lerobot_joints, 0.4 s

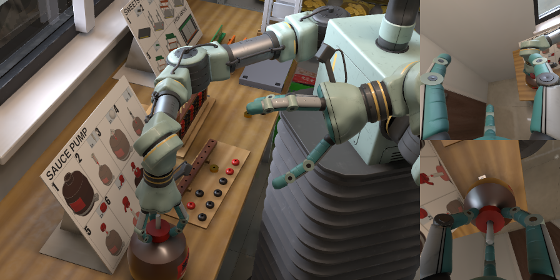R joints 82 0 -85 69 -136 112 117, 536 61 156, 0 0 -100, -8 100 0, 46, tips 0 -31 146, 27 16 146, -27 15 146. L joints 105 69 -45 143 -132 104 -67, 414 255 556, 90 -25 -37, -29 -95 -7, 142, tips 0 82 147, 71 -41 147, -71 -41 147. Torso joints 397. Base. Camera 727 860 1079, -27 -73 -63, -95 30 6
{"right_j1.pos": 82.0, "right_j2.pos": 0.5, "right_j3.pos": -85.2, "right_j4.pos": 69.5, "right_j5.pos": -135.5, "right_j6.pos": 111.6, "right_j7.pos": 117.4, "right_grip.pos": 33, "right_thumb_x.pos": 0.0, "right_thumb_y.pos": -30.9, "right_thumb_z.pos": 146.3, "right_index_x.pos": 26.9, "right_index_y.pos": 15.6, "right_index_z.pos": 146.3, "right_middle_x.pos": -27.2, "right_middle_y.pos": 15.4, "right_middle_z.pos": 146.4, "left_j1.pos": 105.4, "left_j2.pos": 69.1, "left_j3.pos": -45.5, "left_j4.pos": 143.0, "left_j5.pos": -131.7, "left_j6.pos": 104.4, "left_j7.pos": -66.9, "left_grip.pos": 100, "left_thumb_x.pos": 0.0, "left_thumb_y.pos": 82.0, "left_thumb_z.pos": 146.6, "left_index_x.pos": 71.1, "left_index_y.pos": -41.1, "left_index_z.pos": 146.5, "left_middle_x.pos": -71.1, "left_middle_y.pos": -41.0, "left_middle_z.pos": 146.5, "t1.pos": 396.9, "forward.pos": 0.0, "left.pos": 0.0, "turn_left.pos": 0.0}

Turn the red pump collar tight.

{"right_j1.pos": 77.7, "right_j2.pos": 0.0, "right_j3.pos": -77.6, "right_j4.pos": 70.0, "right_j5.pos": -146.6, "right_j6.pos": 119.5, "right_j7.pos": 160.4, "right_grip.pos": 22, "right_thumb_x.pos": 0.0, "right_thumb_y.pos": -18.1, "right_thumb_z.pos": 141.8, "right_index_x.pos": 10.3, "right_index_y.pos": 6.2, "right_index_z.pos": 139.6, "right_middle_x.pos": -11.7, "right_middle_y.pos": 5.7, "right_middle_z.pos": 140.3, "left_j1.pos": 105.4, "left_j2.pos": 69.1, "left_j3.pos": -45.5, "left_j4.pos": 143.1, "left_j5.pos": -131.7, "left_j6.pos": 104.5, "left_j7.pos": -66.8, "left_grip.pos": 100, "left_thumb_x.pos": 0.0, "left_thumb_y.pos": 82.0, "left_thumb_z.pos": 146.6, "left_index_x.pos": 71.1, "left_index_y.pos": -41.1, "left_index_z.pos": 146.5, "left_middle_x.pos": -71.1, "left_middle_y.pos": -41.1, "left_middle_z.pos": 146.5, "t1.pos": 397.0, "forward.pos": 0.0, "left.pos": 0.0, "turn_left.pos": 0.0}
